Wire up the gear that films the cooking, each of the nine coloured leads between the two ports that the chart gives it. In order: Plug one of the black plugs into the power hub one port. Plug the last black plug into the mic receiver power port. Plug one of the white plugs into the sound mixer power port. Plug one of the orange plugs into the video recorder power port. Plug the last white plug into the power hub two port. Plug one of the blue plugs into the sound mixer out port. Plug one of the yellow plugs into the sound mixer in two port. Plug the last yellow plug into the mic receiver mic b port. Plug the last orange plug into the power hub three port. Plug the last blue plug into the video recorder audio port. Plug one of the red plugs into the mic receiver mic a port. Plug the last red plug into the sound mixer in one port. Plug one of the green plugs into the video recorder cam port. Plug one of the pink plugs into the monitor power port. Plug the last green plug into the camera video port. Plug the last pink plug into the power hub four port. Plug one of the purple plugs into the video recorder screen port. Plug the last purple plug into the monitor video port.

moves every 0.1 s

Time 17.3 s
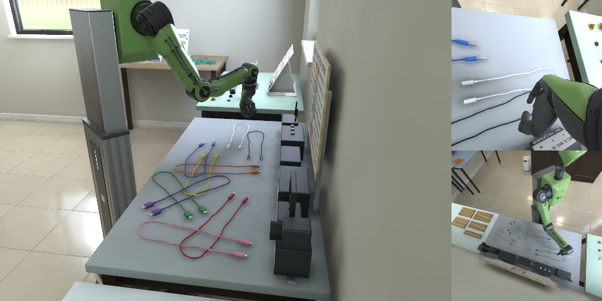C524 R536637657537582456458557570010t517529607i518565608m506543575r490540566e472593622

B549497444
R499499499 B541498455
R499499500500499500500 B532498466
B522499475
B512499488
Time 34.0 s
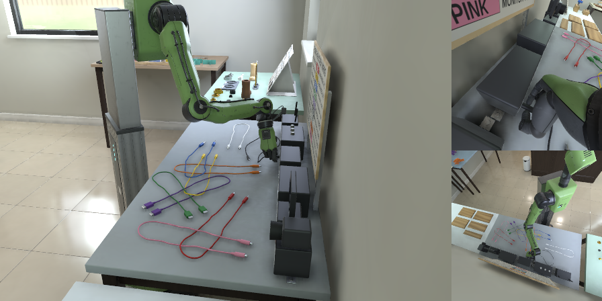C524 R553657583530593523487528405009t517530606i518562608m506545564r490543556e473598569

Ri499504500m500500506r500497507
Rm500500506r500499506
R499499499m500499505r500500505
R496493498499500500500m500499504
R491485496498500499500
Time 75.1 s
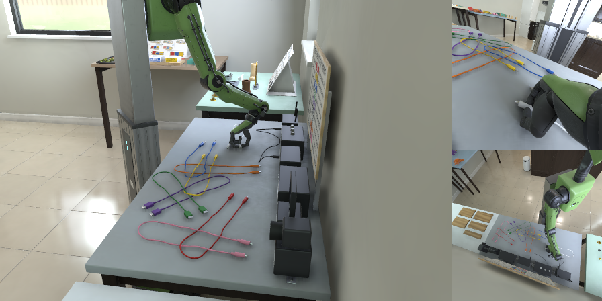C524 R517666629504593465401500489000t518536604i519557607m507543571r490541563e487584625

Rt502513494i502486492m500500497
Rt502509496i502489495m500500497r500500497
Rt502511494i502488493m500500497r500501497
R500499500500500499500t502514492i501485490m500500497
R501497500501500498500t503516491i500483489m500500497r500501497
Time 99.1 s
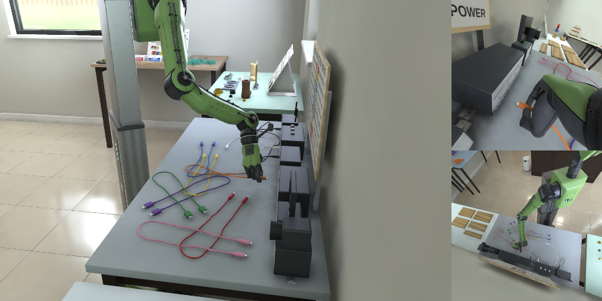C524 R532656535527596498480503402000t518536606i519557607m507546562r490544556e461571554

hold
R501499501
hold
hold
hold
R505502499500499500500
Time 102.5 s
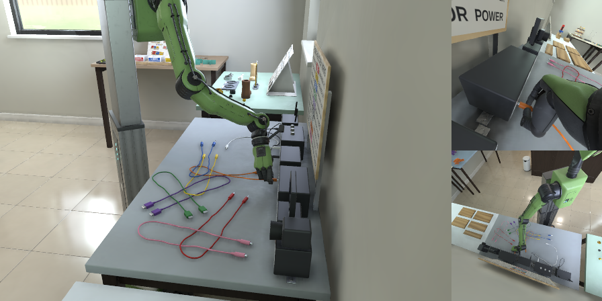C524 R542657533526597499483504402000t517537606i519557608m507546562r490544556e470572558

R506500501
R508500501
R510500500
R511500500
R510500501501499499500
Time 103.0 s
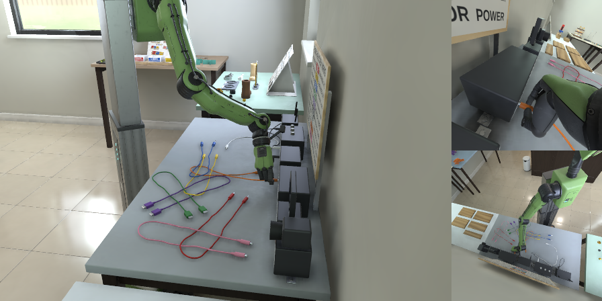C524 R543657533525597499482504402000t516537605i518557608m507546562r490544556e471572559

R510499502
hold
hold
R511499502
R513498502
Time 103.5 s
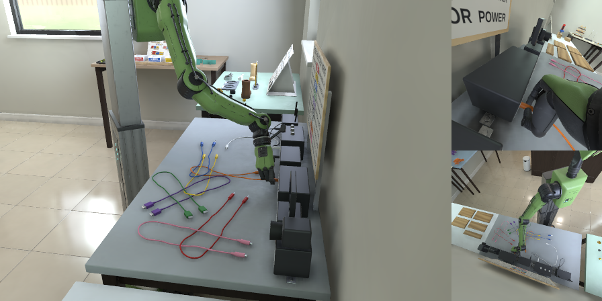C524 R544657533526597500483504402000t516537605i518557608m507546562r490544556e472572559

R512499502
R512499502
R512499501
hold
hold
R505499501
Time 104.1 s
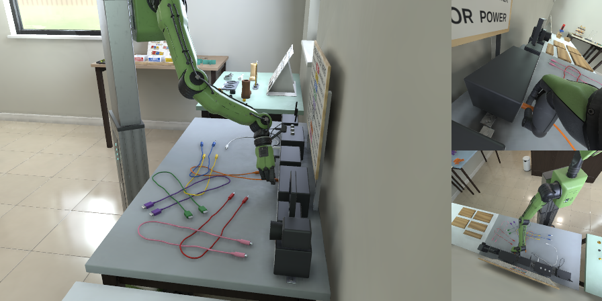C524 R544657533526597499482504402000t515537605i518557608m507546562r490544556e473572560

R500499501500499500500t504513492i503486491
R499500501t501505498i501495498
R500500500500500500500t499499500i500501500
Rt499498500i500502500
Rt499496501i499503500
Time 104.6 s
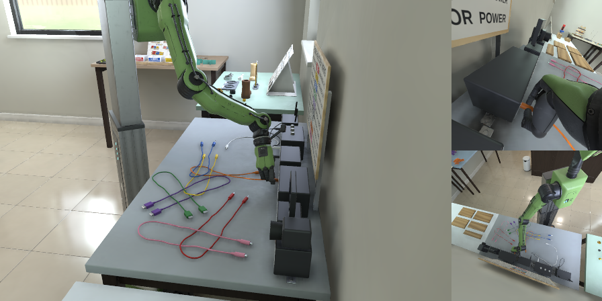C524 R544656533526596499483504402002t515536606i518559608m507546562r490544556e471572559

Rt499496501i499503500
Rt501493501i499507500m500499505r500498504
Rt502495500i500505500m500499506r500499505
Rm500498508r500499505
Rm499499507r500499505
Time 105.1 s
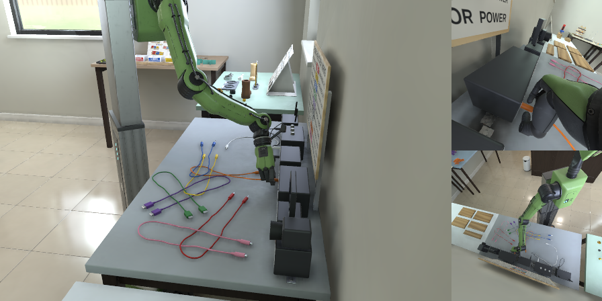C524 R544657533526596499483504402011t516529606i518566608m507544568r490542560e471572559

R499499501t501500500r500499505
R498496501499500500500m500500503r500498504
R496492500m500500502
R494487500498500499500r500499501
R493484500497500499500
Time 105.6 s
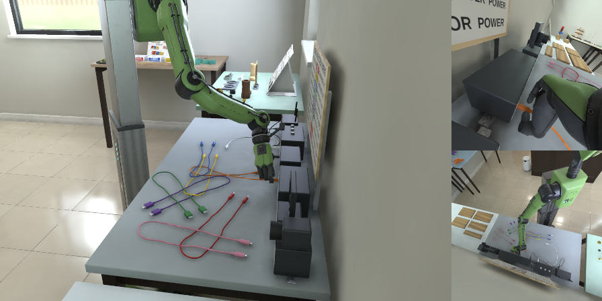C524 R542654533527596498483502402011t517529606i518566608m506543574r490540566e469571556

R493485500497500499500
R495488501
R497493501499500500500
hold
hold
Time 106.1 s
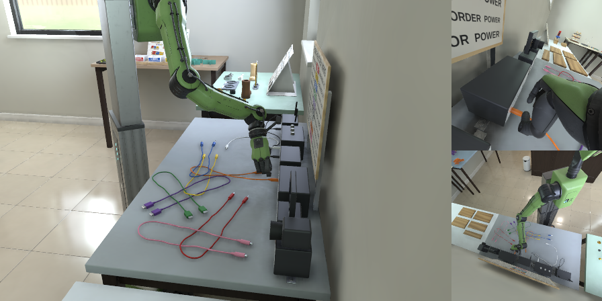C524 R540648533527596495483499401011t517529606i518566608m506543574r490540566e465570553

hold
R498499504499496504500t500501500i499499499
R494498510499492509500
R490497516498488515500i500499500
R487496521498484520500
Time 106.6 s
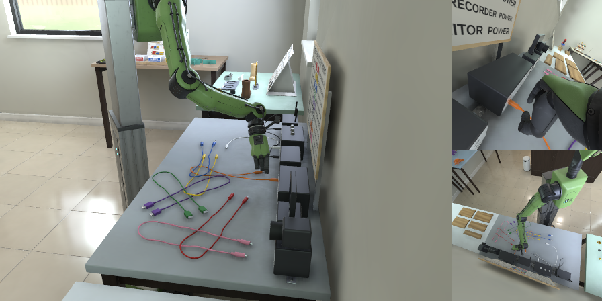C524 R537648538513599495496495400010t517529606i518565608m506543574r490540566e465570553

R485495525498481525500
R484496528499479527500
R484496529501478528500
R485497528503478529500
R486498528504478529500
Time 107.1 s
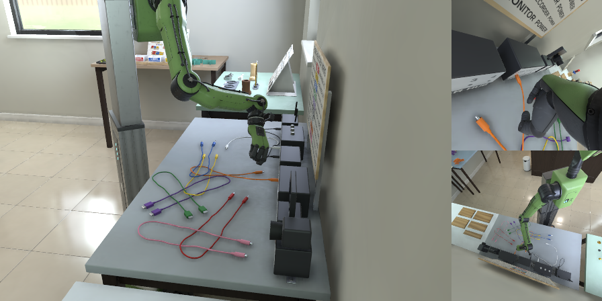C524 R527645552467594492535505406010t517530606i518565608m506543574r490540566e466574558

R487498528506478528500
R487499528507478528500
R487499528508478527500
R488499528510478527500
R489500528511477526500
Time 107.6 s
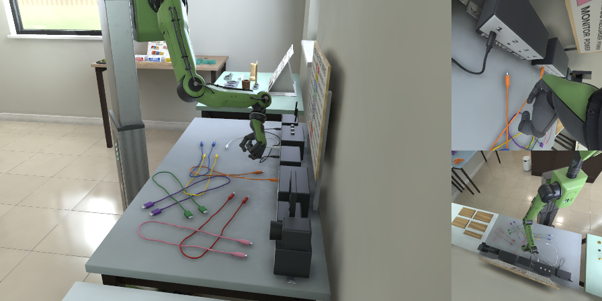C524 R519643566430570483558540429010t517530606i518565608m506543574r490540566e469578568

R489501528512477525500
R489501527513477525500
R490502527514477524500
R490502528515477523500
R491502528516477522500
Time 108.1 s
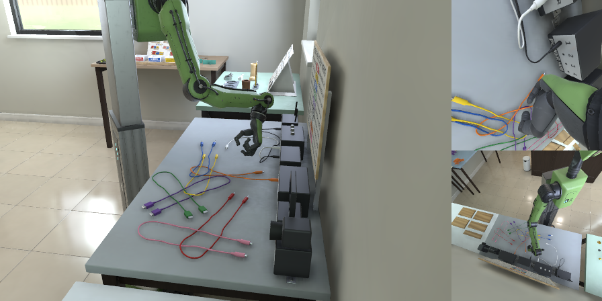C524 R513643579417543464554578469010t517530606i518565608m506543574r490540566e473582580

R491502527516476522500
R491503527517476521500
R492503527518476520500
R493504528519476519500
R493504528519476518500
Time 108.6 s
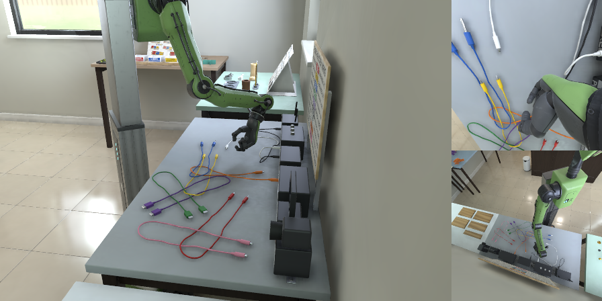C524 R509644592426529440525596515010t517530606i518565608m506543574r490540566e476584592

R493505527520475517500
R494505527520475516500
R495505527520475515500
R495505527520475515500
R495505527521475515500
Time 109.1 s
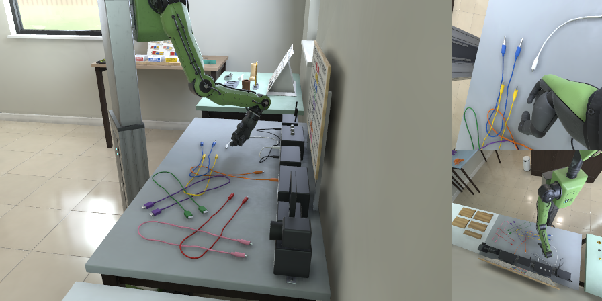C524 R507647605449536422482584551010t517530606i518565608m506543574r490540566e476584604

R495505527521474514500
R495505526521475514500
R495505525521475514500
R496505525521474513500
R496505525522474513500
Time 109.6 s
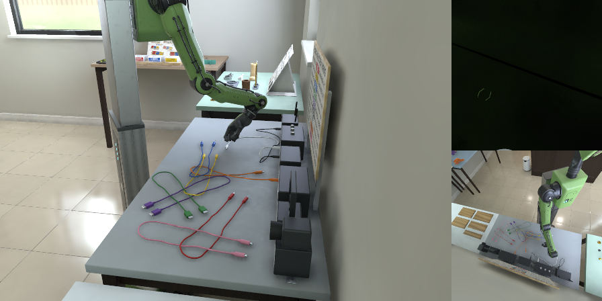C524 R505650618474557422438552559010t517530606i518565608m506543574r490540566e477583614

R497505525522474512500
R497505524522475512500
R497505524522475512500
R497505522521475512500
R497504519520477511500
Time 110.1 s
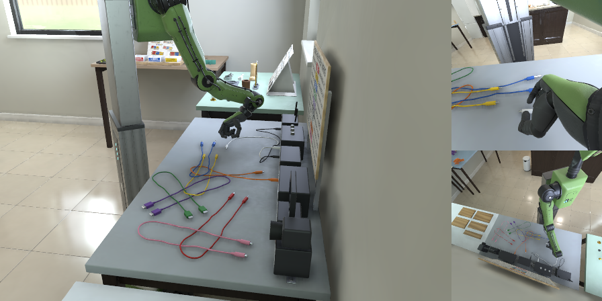C524 R505654630491581442408516536010t517530606i518565608m506543574r490540566e478582622

R496505515517480509500
R496507511513486506500
R497509507509491502500
R499507503505495501500
hold
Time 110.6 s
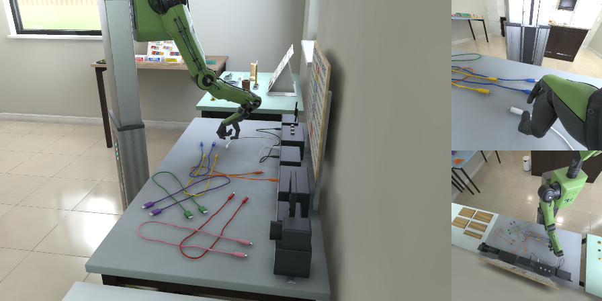C524 R504658635494590456402503519010t517530606i518565608m506543574r490540566e477581625

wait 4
R499500500
hold
hold
hold
R499503497501499499500
R498506493502498499500
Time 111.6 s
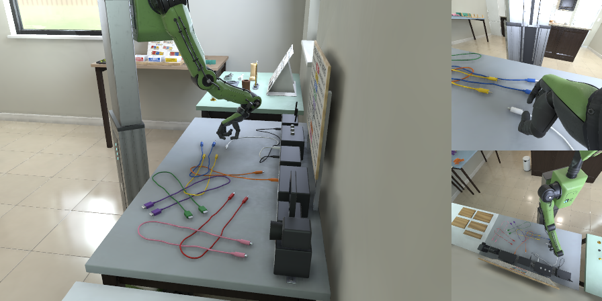C524 R503658635495590456402504519010t517530606i518565608m506543574r490540566e477581625

R497510489502498499500
R497513489502498499500
R498514492502498499500
R499512496
R499509498
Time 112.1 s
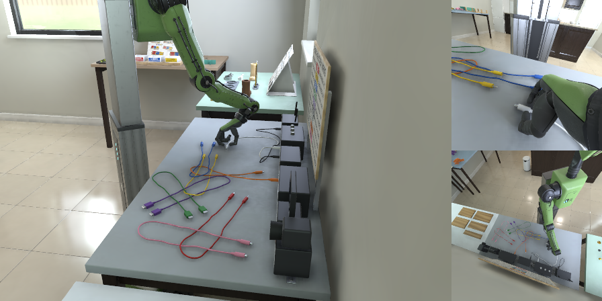C524 R502664631498591459401505516010t517530606i518565608m506543574r490540566e476582622

R500506500
hold
hold
hold
Rt500504500i500496500
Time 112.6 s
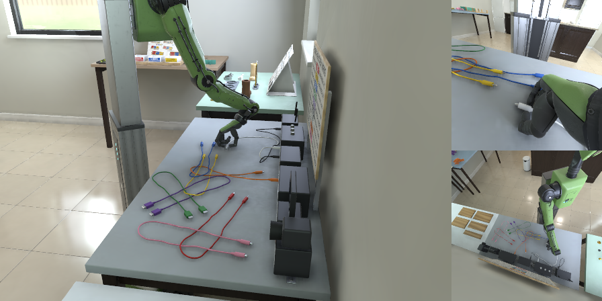C524 R502666630498591459401505515009t517530606i518565607m506543574r490540566e477582622

hold
Ri500496500
Rt500502500i500496501
Rt500502500i500496501
Rt500502500i500496501
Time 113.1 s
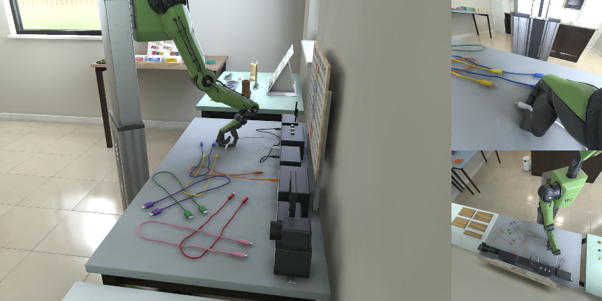C524 R502666631498591459401505515002t517534606i518559608m506543574r490540566e477582623

Rt500503500i500500501
Rt501502498i501497498
Rt501509494i502490494m500500497r500501498
R500501499t502516490i503484490r500500497
R500500499500500500500t502515491m500500497
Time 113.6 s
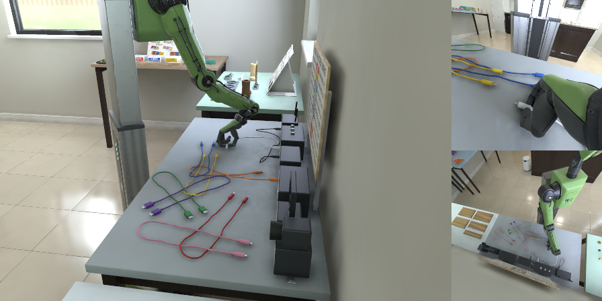C524 R502666631498591459401505516000t518536605i519557607m506543571r490540563e477582623

Rt501511494i502488494m500500497r500500497
Rt501507497i501492497m500500497r500500497
Rm500500497
Ri500492496m500500497r500501497
R501499500t501508496i501491495m500500497
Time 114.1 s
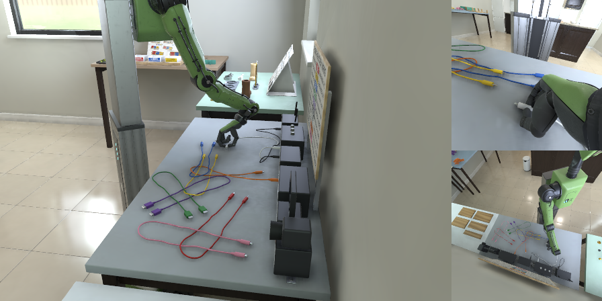C524 R502666630498591459401505515000t518536606i519557607m506543567r490541559e477582622

R501495500501500499500t501510495i502490494m500500497r500501497
R503489498501501497500t501509495m500500497
R505484496501501495500t501507497i502492496m500501498r500501498
R511479494501504491500m500501498
R520476493500508484500t501509495i502490494m500501499r500501499
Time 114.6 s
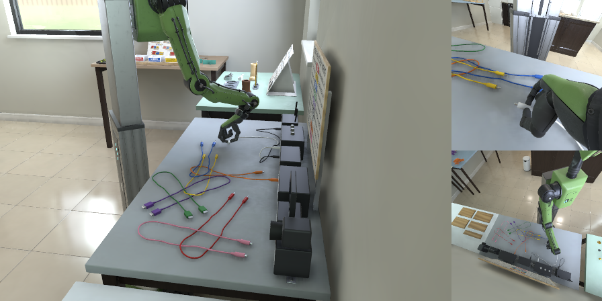C524 R506658629506592460403515520000t518536606i520557608m506544563r490542556e470585618

R525473495498516479500t501511494i501489493m500501499r500501499
R523471498495524478500t501513492i501487491
R517472501494531480500t502515491i502485490
R512475502493534482500t503517490i504484489
R508479503494536485500i503483488
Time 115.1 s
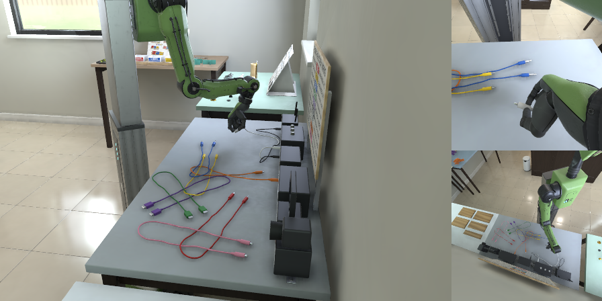C524 R516643628515582445435550557000t518536606i519557607m506545562r490543555e464587613

R505483504495537486500t503519489i504482488
R502486505496538488500
R500488506497539489500
R499490507498539490500
R498492507498539492500
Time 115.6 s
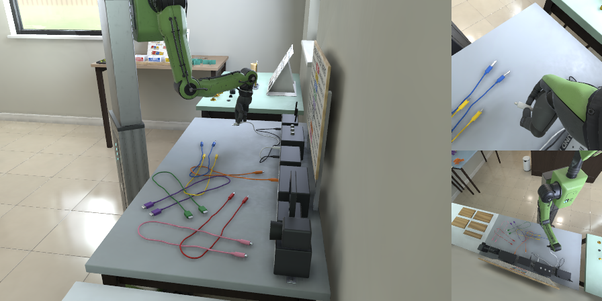C524 R515637631490578438496561579000t518537606i518557608m506545562r490543555e461587611

R498493507499540493500
R497494506500540493500
R496495506500540494500
R496497506501540495500
R496498505501540496500
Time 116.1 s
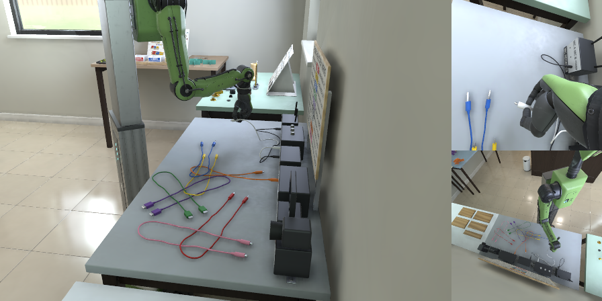C524 R512634635459581458555559560000t518537606i518557608m506545562r490543555e457588609

R497498503501540496500
R497499501502540496500
R498500500502540497500
R498501498502540497500
R499502496502540498500t502516491i504483488
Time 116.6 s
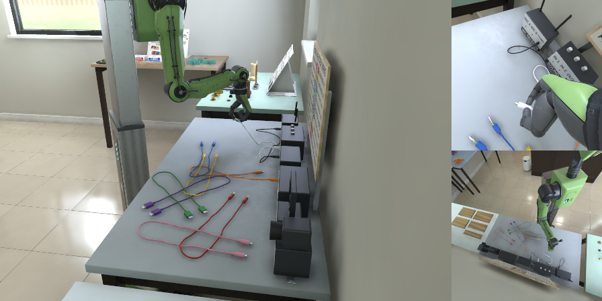C524 R511634637447585496584553509000t518537606i518557608m506545562r490543555e451589604

R499503493502540498500t502517490i504482487
R500503491502540498500t502516491i504483488
R501503488502540497500t502517490i504482487
R502504484501540497500t501513493i503485490
R503505480500540497500
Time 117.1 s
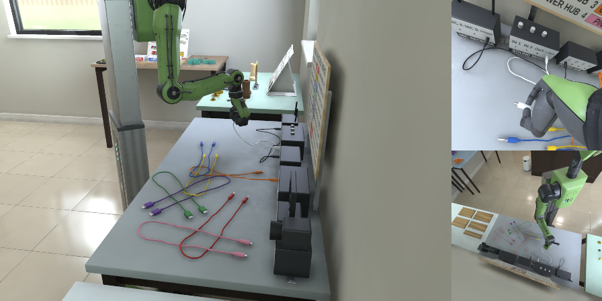C524 R511636632462586533572551452000t518536606i519557608m506545562r490543555e446588596

R504506476500540497500t502511494i503487491
R506507470499540496500t502513493i503485490
R509507465498540495500t502515492i503484489
R511508458497540494500t502517490i504482487
R514509451495540493500t502518489
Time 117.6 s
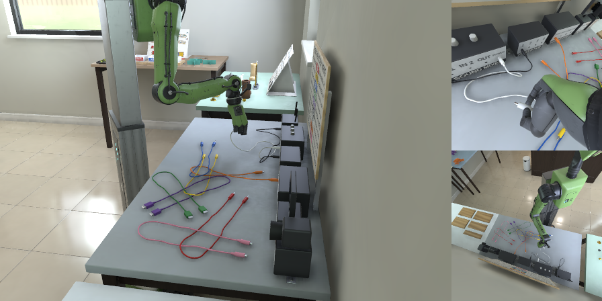C524 R517640615499589546526544414000t518536606i519557608m506545562r490543555e443586583

R516511445494538492500i504481486
R518511442493534492500
R520512441491527493500
R522512442490518494500
R525514449491510496500
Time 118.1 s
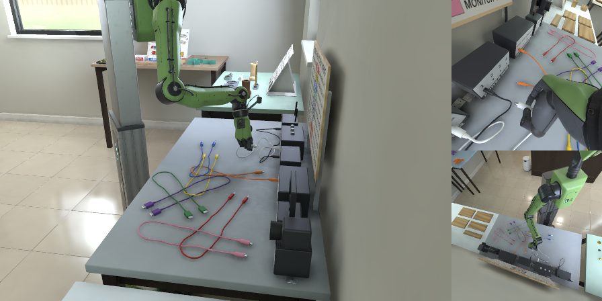C524 R528647585529592526487531406000t517536606i519557608m506545562r490543555e450581569

R527518460494505497500
R526519475497503498500
R521517489500503498500
R513512498501502498500
R505505500
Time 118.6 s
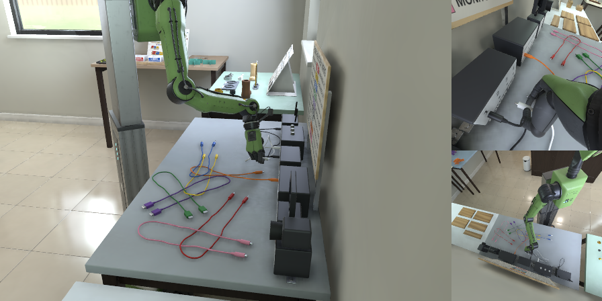C524 R539656576533592522483529406000t517536606i519557608m506545562r490543555e460580569

Rt502516491i504483488
Rt502512494i503486491m500500499
Rt501507497i502490494r500501499
R501500500
R505501500
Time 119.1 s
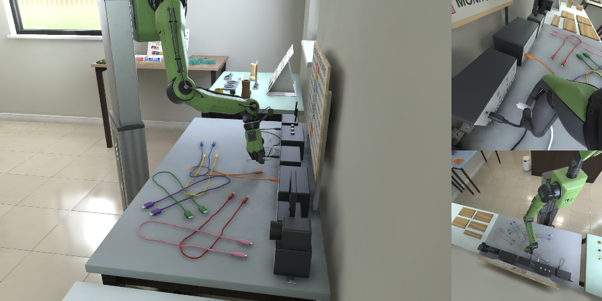C524 R539655576534592522483529406000t518536606i519557608m506545562r490544555e460580569

R510502499500501499500m500500501r500499501
R513502498
R515502498500501499500
R512501498500500499500
R508500499
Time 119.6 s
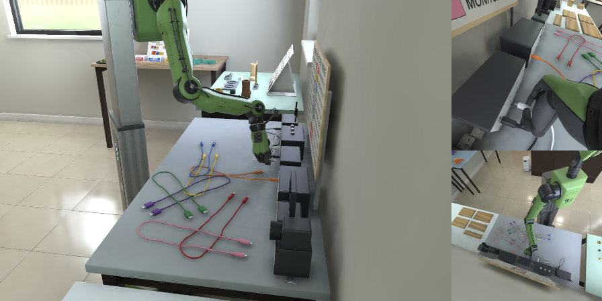C524 R545656575535591522482530406000t518536606i519556608m506545562r490543556e465581571

hold
hold
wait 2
R501500500500500499500
R502499500500500498500
R502499500501500498500
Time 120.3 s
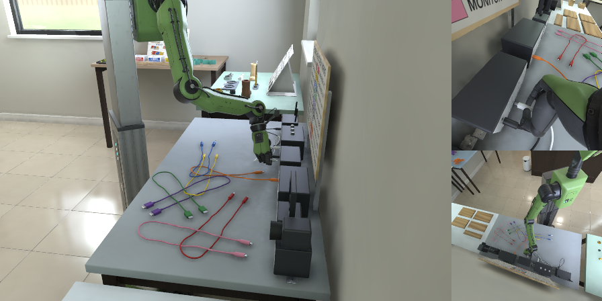C524 R546656575536590523483530406000t518536606i519556608m506545562r490543556e466580571

R502499500501500498500
R502500500
R503500499
R504499500500500500500
R504499500
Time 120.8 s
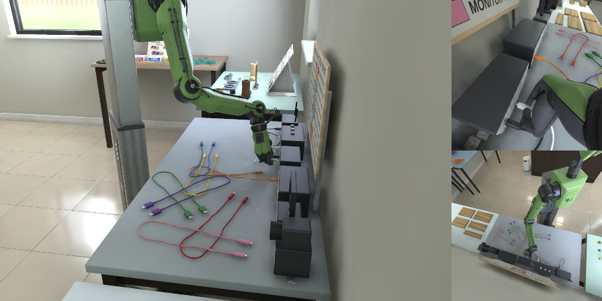C524 R548656575538590523483531406000t518536606i519556608m506545562r490543556e466580571

R504499500
Rt501510495i502489492
R503499500t502512494i503487491
Rt502514493i502485489
Rt502515492i498482487
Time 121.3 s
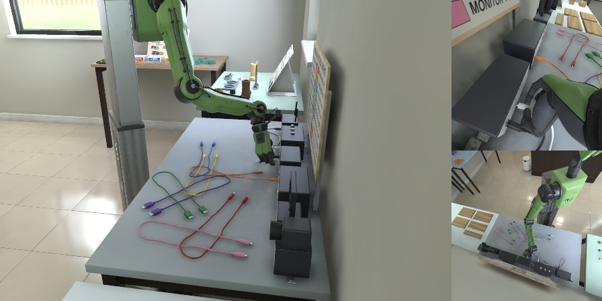C524 R548656575538590523483531406000t516536606i520557608m506545563r490543556e467580571

R502499502t504517491i503481486
R501500500t504518490
Ri504481485
R503500500500500501500
R505500501
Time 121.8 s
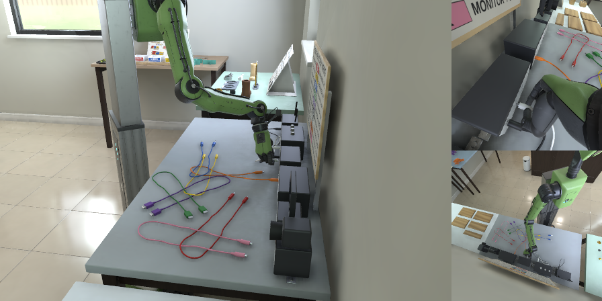C524 R549656575538590523483531406000t516536606i519557608m506545563r490543556e467580572

R507500501499500502500
R507500501
R507500501500500501500
hold
hold
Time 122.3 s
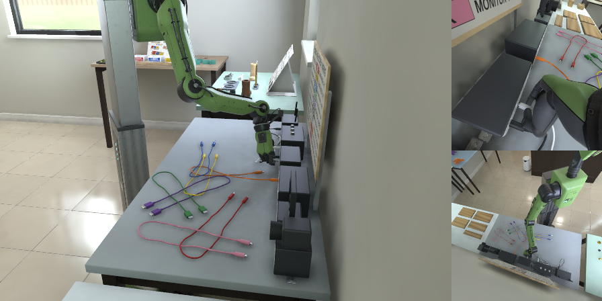C524 R549656575535591522482530406000t515537606i519557608m506545563r490543556e469580573

R505499501500499500500
hold
hold
R507499501
R509498501
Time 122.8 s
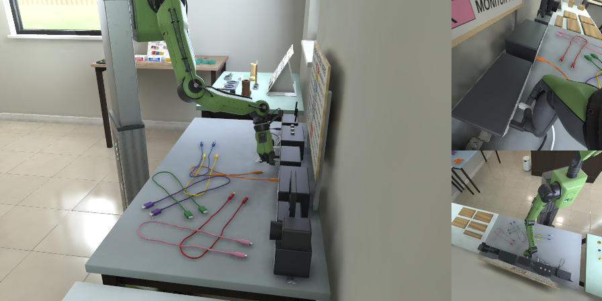C524 R549656575535591522482529406000t516537606i519557608m506545563r490543556e470580573

R511498502
R512498501t506517491
hold
R509499502
hold
